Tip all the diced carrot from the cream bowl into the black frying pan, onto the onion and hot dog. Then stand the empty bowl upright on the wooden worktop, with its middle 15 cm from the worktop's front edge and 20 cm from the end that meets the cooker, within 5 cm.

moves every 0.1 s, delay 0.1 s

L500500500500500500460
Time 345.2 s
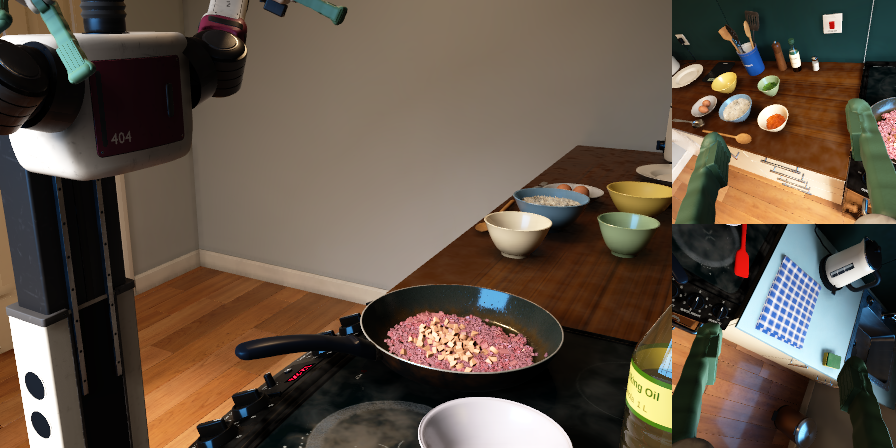C518 R431512413543573447469457415100e352480423 L505504549591542496495501400100e450483610

L504500498499500502460
L509499494497500505460
L517499488494501508500
L525499483492501512500
L531500481490501514460
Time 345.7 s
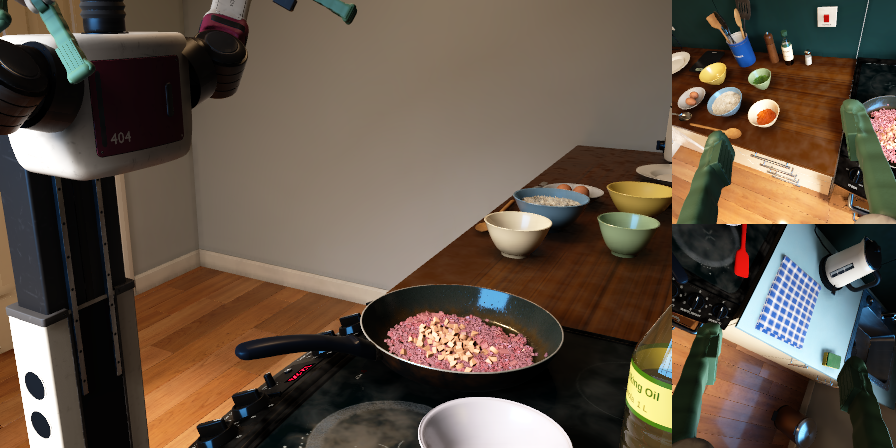C518 R431512413543573447469457415100e352480423 L512503545585553492495492400085e454479607

L534502482488501514460
L536505483487502514464
L538507485487502513500
L538509488486501512500
L538511490485500512500
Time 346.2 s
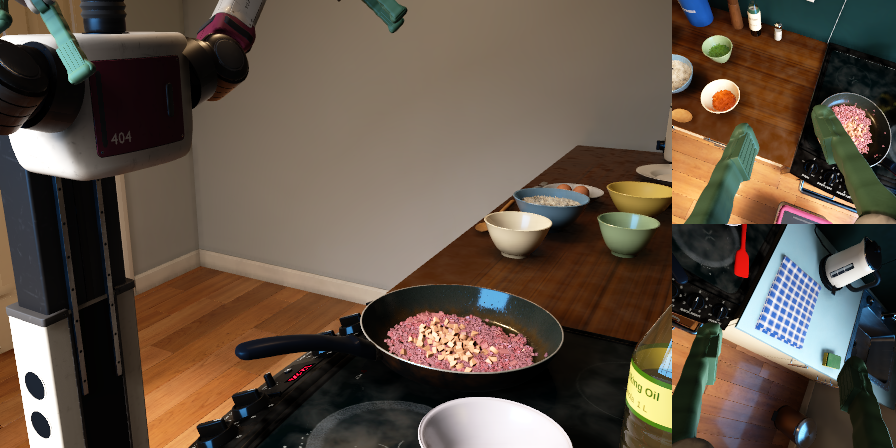C518 R431512413543573447469457415100e352480423 L530506537569569478498471404044e464476602

L538514491485500511500
L538515494484500510500
L536517497483499509500
L535519500483498509500
L533521503482497508500
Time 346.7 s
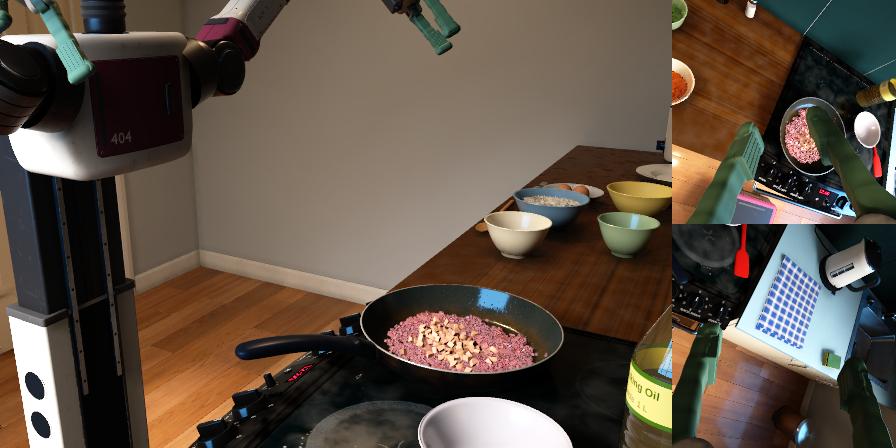C518 R431512412543573447469457415100e352480423 L550515533555572458509445417040e477480599

L531522506482496506500
L527523509482495505500
L524524511482494505500
L522525513483493504500
L519525516483491503500
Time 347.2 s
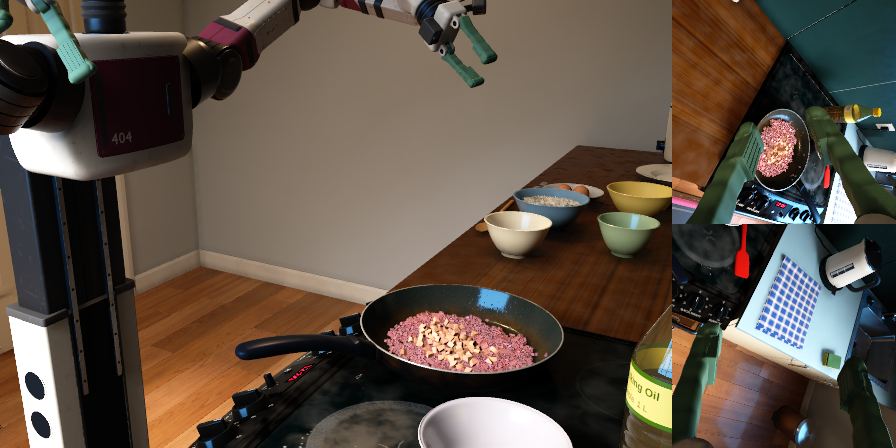C518 R431512413543573447469457415100e352480423 L567529539551560439525421443040e486492602

L514526518484490502500
L511526518484489502500
L508527519485487502500
L505528519487486501500
L503528517488485501500
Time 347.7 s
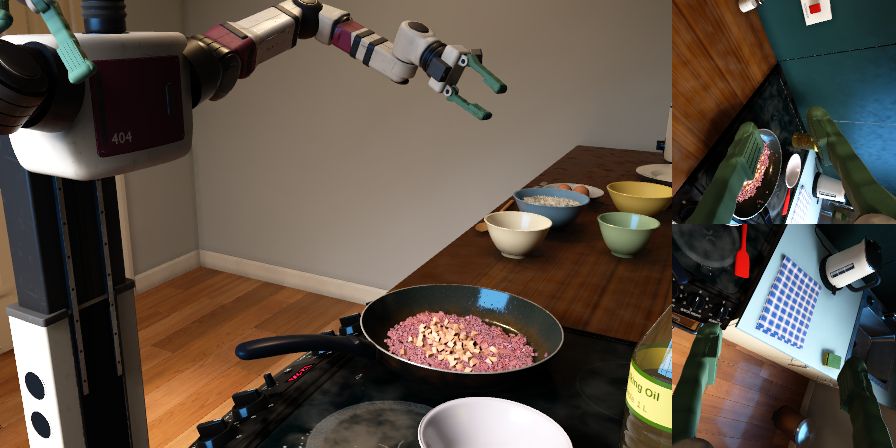C518 R431512413543573447469457415100e352480423 L573544549563544436537410475040e484508611

L502529515490484501500
L502529513492484503500
L503529512493483505500
L504528510495483507500
L504527509496483508500
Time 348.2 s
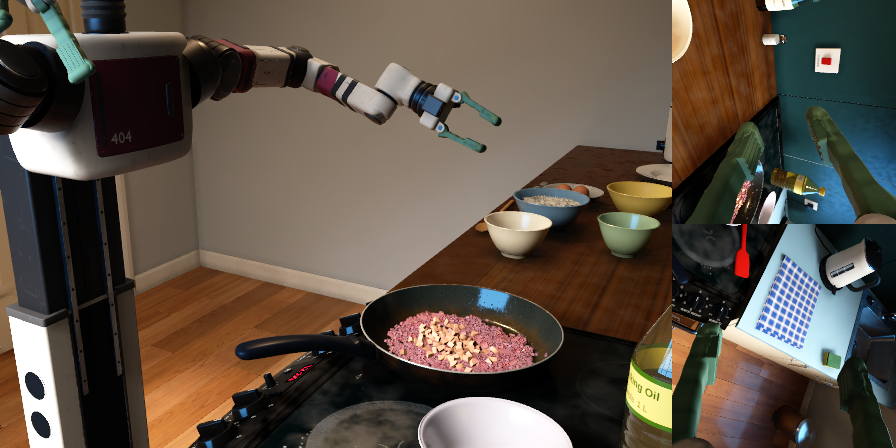C518 R431512413543573447469457415100e352480423 L574559556577539450546411501040e479529616

L504526508498484510500
L504525508499484511500
L503523508500485512500
L502522507500485513500
L502521507500485513500
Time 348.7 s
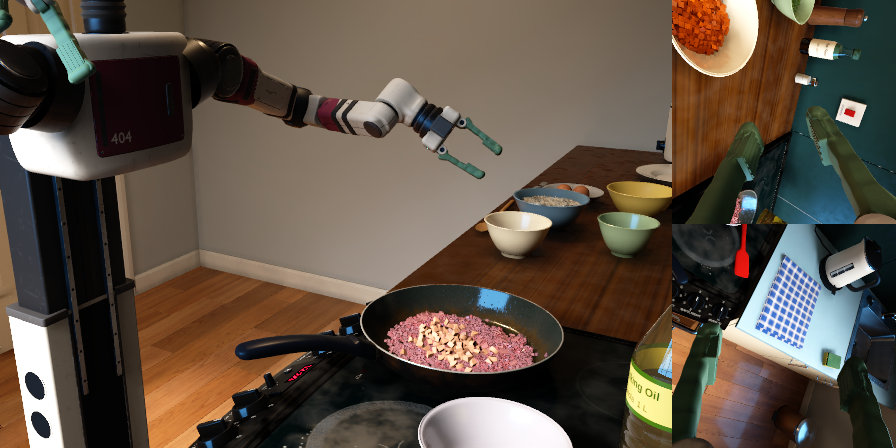C518 R431512413543573447469457415100e352480423 L576573560579554471560422519040e481551611

L501520507500486513500
L499519506501487514500
L498518505501486514500
L497516504501486514500
L495515503501487514500
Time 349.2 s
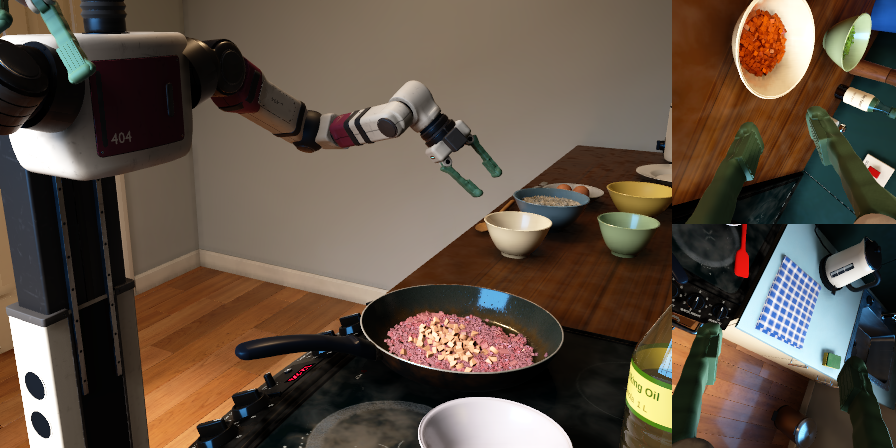C518 R431512413543573447469457415100e352480423 L575584563566575493571441538040e489563597

L494514503502488514500
L494513503502488513500
L495510502501490510500
L496506502501493508500
L498503501
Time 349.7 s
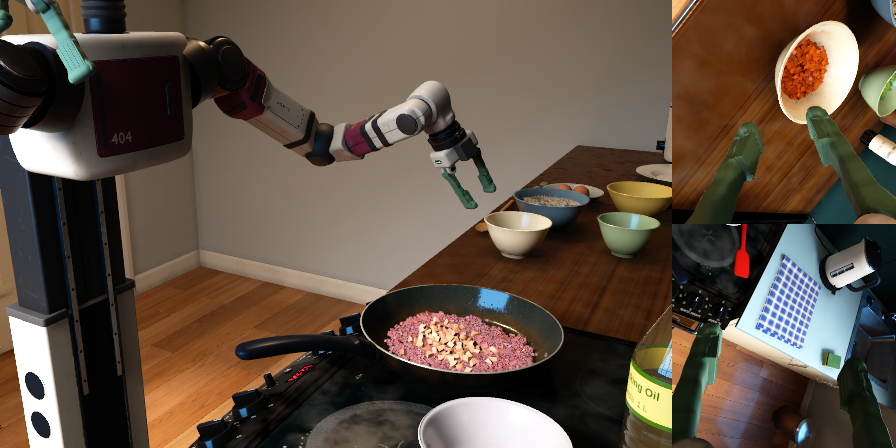C518 R431512412543573447469457415100e352480423 L573590565548587506574456551040e495567586

L499501500500499502500
hold
hold
L501501500
L503505500
L506511500
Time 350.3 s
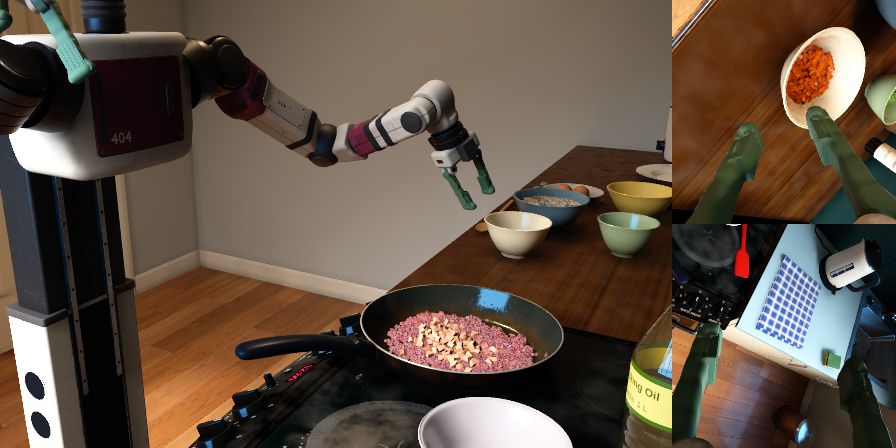C518 R431512413543573447469457415100e352480423 L573591565547588507574457552040e496567585

L510518500501500499500
L514524500
L515526500
L513524501
L511520501
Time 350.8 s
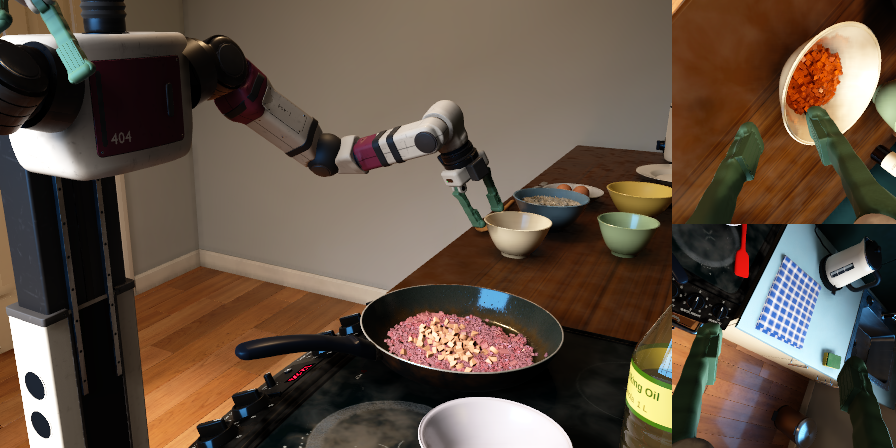C518 R431512413543573447469457415100e352480423 L579603565547588507574456551040e497571577

L508516501
L505511501
L504506501
L502503501
hold
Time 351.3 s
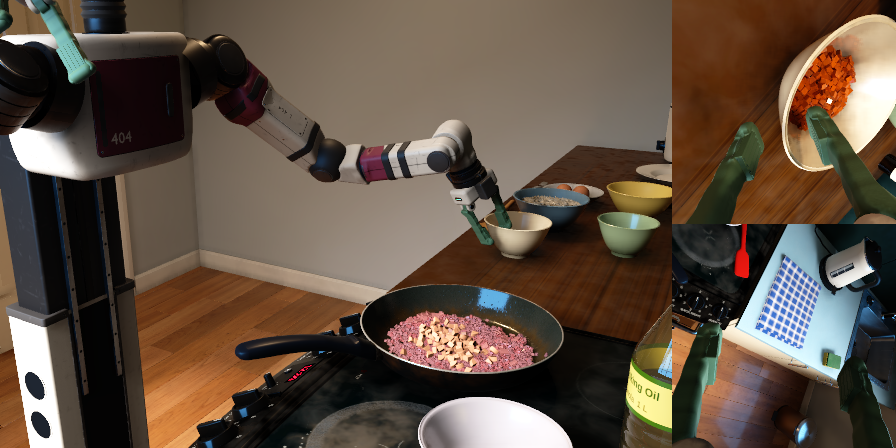C518 R431512413543573447469457415100e352480423 L583609565547588507574456551040e497572573

hold
hold
L500500500500500500460
hold
hold
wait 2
